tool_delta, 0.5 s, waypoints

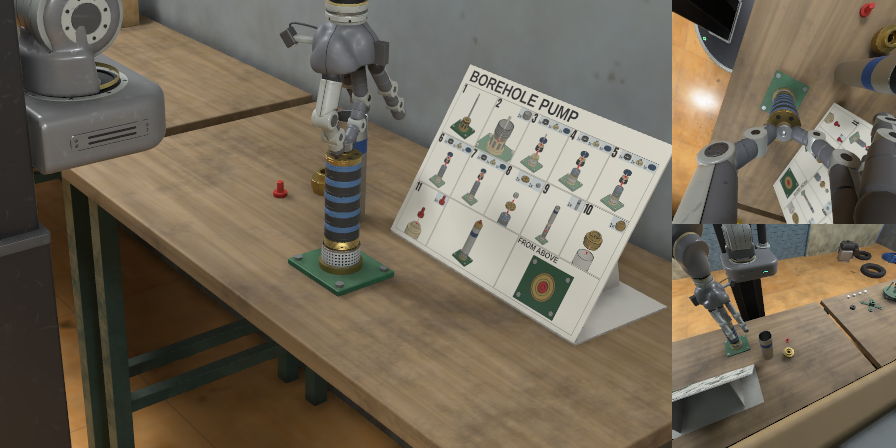R 22 584 1491, 0 100 0, 49 0 87, 17, tips 0 -21 175, 30 117 164, 0 19 177, -30 119 162. Base. Camera 806, 1 44 90, 100 -2 0

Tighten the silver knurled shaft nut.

R500500499500500618485t500519492i500489508m500472487r500486510 B500500500
